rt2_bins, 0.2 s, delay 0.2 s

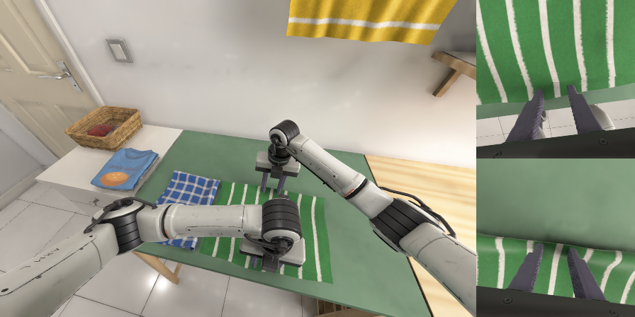R 527 -122 805, 3 -1 -100, -21 -98 0, 42. L 283 -70 805, 0 0 -100, -21 -98 0, 41. Base. Head 0 45. Camera 151 0 1341, 71 0 -71, 0 -100 0

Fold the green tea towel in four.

0 128 128 128 128 128 128 171 128 128 127 129 128 128 173 128 128 128 128 128
